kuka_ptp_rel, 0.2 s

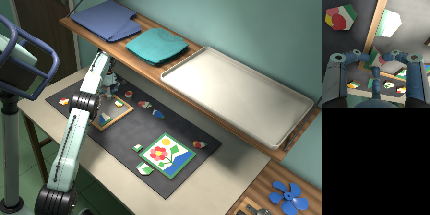R joints -35 41 42 -8 85 -136, 556 354 45, 0 0 -100, -99 15 0, 32, tips 0 -25 132, 21 12 133, -20 11 133. Torso joints 13. Base. Camera -269 -631 1178, 58 44 -69, 66 -75 7

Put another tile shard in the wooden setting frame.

PTP_REL {A1 0.05, A2 0.64, A3 -0.62, A4 0.08, A5 0.48, A6 -2.32}
GRIP(17.4)
